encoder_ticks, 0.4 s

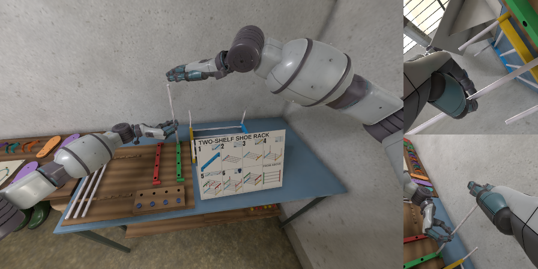R joints 97 49 -66 118 69 -57 26, 680 -34 423, 21 21 -95, 67 68 30, 35, tips 73 128 92, 37 177 119, 6 190 126. L joints 68 44 -64 82 -20 50 -11, 791 74 203, 71 -71 1, 71 71 0, 7, tips 22 -45 153, 30 -72 155, 6 -73 154. Torso joints 513. Base. Head -7 43. Camera 173 -11 690, 72 -9 -69, -12 -99 0
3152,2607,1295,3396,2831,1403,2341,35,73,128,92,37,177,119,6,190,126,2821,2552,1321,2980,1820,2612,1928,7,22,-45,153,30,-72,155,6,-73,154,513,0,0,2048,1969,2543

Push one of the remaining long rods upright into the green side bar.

3130,2512,1274,3298,2745,1474,2348,35,72,129,92,38,177,120,6,190,125,2821,2551,1322,2979,1819,2612,1926,0,23,-60,148,30,-61,151,6,-68,152,513,0,0,2048,1970,2543
